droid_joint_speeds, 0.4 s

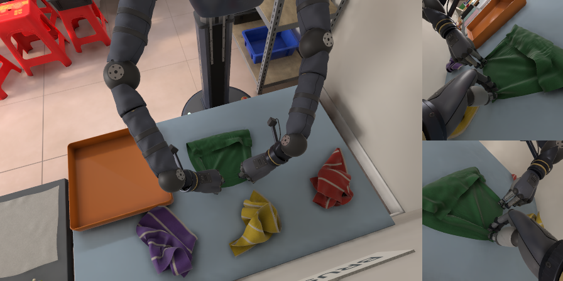R joints 60 32 -83 46 119 -61 -94, 582 -221 15, 1 0 -100, 0 100 0, 0, tips 13 48 124, 24 57 125, 6 61 125, -10 43 56, -22 42 51. L joints 57 -3 -71 32 92 -55 -71, 581 -73 14, 0 0 -100, -1 100 0, 0, tips 15 -47 124, 24 -58 125, 6 -59 125, -10 -43 56, -22 -42 51. Torso joints 766. Base. Camera 829 -262 847, -44 10 -89, 28 96 -3

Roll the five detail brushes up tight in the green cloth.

[0.01, 0.01, 0.00, 0.03, -0.01, 0.01, 0.02, 1.00, 0.000, 0.000, 0.000, 0.000, 0.000, 0.000, 0.000, 0.000, 0.000, 0.000, 0.000, 0.000, 0.000, 0.000, 0.000, 0.00, 0.00, 0.00, 0.02, -0.01, 0.00, 0.02, 1.00, 0.000, 0.000, 0.000, 0.000, 0.000, 0.000, 0.000, 0.000, 0.000, 0.000, 0.000, 0.000, 0.000, 0.000, 0.000, 0.000, 0.000, 0.000, 0.000]
